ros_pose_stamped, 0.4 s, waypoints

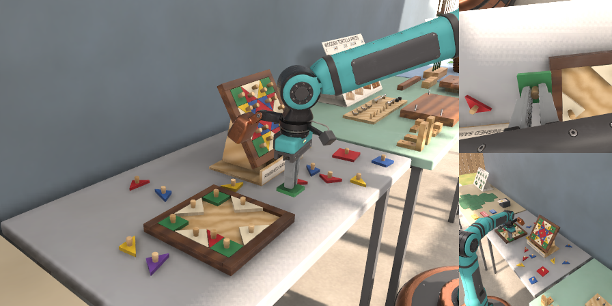R 560 268 86, 1 -1 -100, 4 100 -1, 12. Base. Camera 268 1106 526, 44 -81 -39, -88 -48 1
pose: {position: {x: 0.5596, y: 0.2677, z: 0.0860}, orientation: {x: 0.017, y: 1.000, z: -0.003, w: 0.005}}
gripper: {position: 0.0116}
base: {forward: 0.0000, left: 0.0000, turn_left: 0.000}

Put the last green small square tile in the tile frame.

pose: {position: {x: 0.5847, y: 0.3400, z: 0.0716}, orientation: {x: 0.009, y: 1.000, z: 0.001, w: -0.002}}
gripper: {position: 0.0004}
base: {forward: -0.0001, left: -0.0002, turn_left: 0.000}
